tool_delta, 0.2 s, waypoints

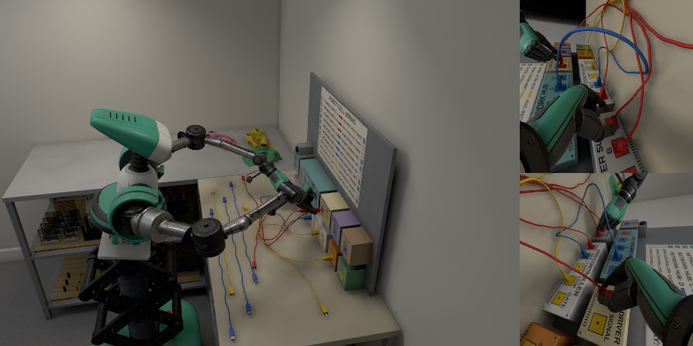R 199 923 1376, 67 73 10, -14 0 99, 4, tips 16 32 124, 16 58 126, 7 45 64, -10 43 57, -22 42 52. L 138 1034 1651, 69 72 13, -19 0 98, 17, tips 15 -25 125, 15 -70 125, 6 -43 74, -10 -40 66, -22 -39 59. Base. Camera 1091, 0 48 88, 100 1 0

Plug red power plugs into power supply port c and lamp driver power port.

R497501504500500500496t500507498i501493498m500500500r500500500l500500500 L500500500500500500499t500500500i500500500m500500500r500500500l500500499 B500500500
